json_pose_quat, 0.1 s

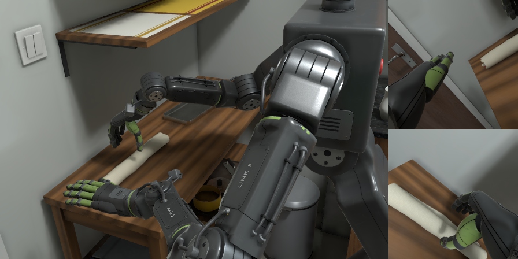R 581 -25 88, 0 -1 -100, 100 0 0, 68, tips 15 5 125, 21 88 126, 4 88 125, -12 89 122, -27 91 108. L 487 240 56, 50 -7 -86, -86 3 -50, 30, tips 55 -104 74, 27 -143 97, 4 -153 102, -18 -145 98, -40 -123 85. Base. Camera -39 849 680, 37 -81 -46, -92 -39 -5
{"right": {"position": [0.581, -0.025, 0.088], "rotation": [0.006, 0.708, 0.706, -0.003], "gripper": 0.068, "thumb": [0.015, 0.005, 0.125], "index": [0.021, 0.088, 0.126], "middle": [0.004, 0.088, 0.125], "ring": [-0.012, 0.089, 0.122], "little": [-0.027, 0.091, 0.108]}, "left": {"position": [0.487, 0.240, 0.056], "rotation": [0.164, -0.665, 0.699, -0.204], "gripper": 0.030, "thumb": [0.055, -0.104, 0.074], "index": [0.027, -0.143, 0.097], "middle": [0.004, -0.153, 0.102], "ring": [-0.018, -0.145, 0.098], "little": [-0.040, -0.123, 0.085]}, "base": [0.000, 0.000, 0.000]}

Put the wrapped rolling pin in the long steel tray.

{"right": {"position": [0.581, -0.025, 0.084]}, "left": {"rotation": [0.164, -0.665, 0.699, -0.203], "gripper": 0.029, "ring": [-0.018, -0.144, 0.099]}}
